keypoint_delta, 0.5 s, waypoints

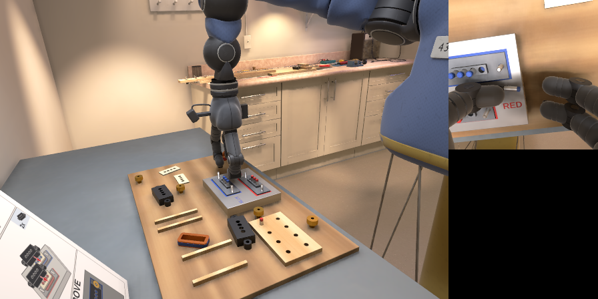R -7 283 604, 0 100 0, -22 0 98, 40, tips 0 -32 159, 15 30 160, -15 31 160. Camera 319, -2 36 93, 100 6 0

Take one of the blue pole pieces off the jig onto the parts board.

R501482498499500526502500475t500513500i500488500m500488500
